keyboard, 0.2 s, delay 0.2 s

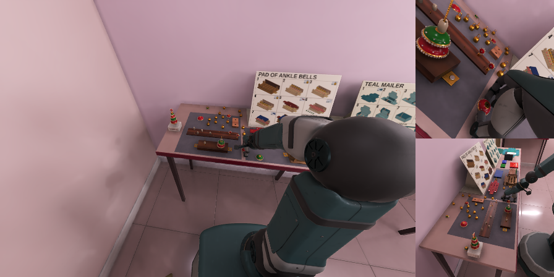R 198 584 477, 0 100 0, 9 0 100, 14, tips 17 26 107, 17 67 107, 6 43 74. Base. Camera 579, 0 71 70, 100 0 0

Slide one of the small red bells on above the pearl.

> x4 thumb 0 3 -2 index 0 -2 -1 middle 0 0 -2
